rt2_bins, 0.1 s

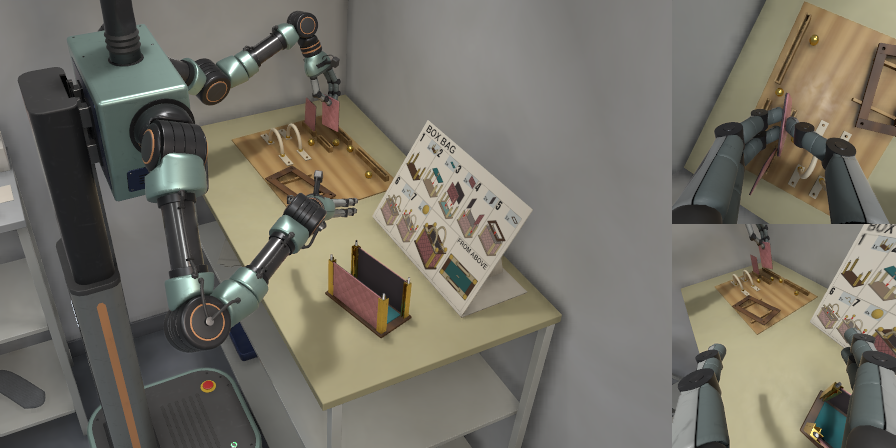R 412 -152 216, 50 71 -50, 82 -58 0, 126, tips 0 -75 146, 12 74 147, -12 74 147. L 667 341 179, 25 -25 -94, -89 -44 -12, 0, tips 0 8 145, 12 -7 147, -12 -9 146. Base. Camera -174 -1407 1251, 35 70 -62, 90 -44 1

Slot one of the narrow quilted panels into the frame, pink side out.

0 128 128 128 128 128 128 0 128 128 128 128 128 128 128 128 128 125 121 136 130 127 150 254 128 128 128 128 128 128 128 128 128 128 128 128
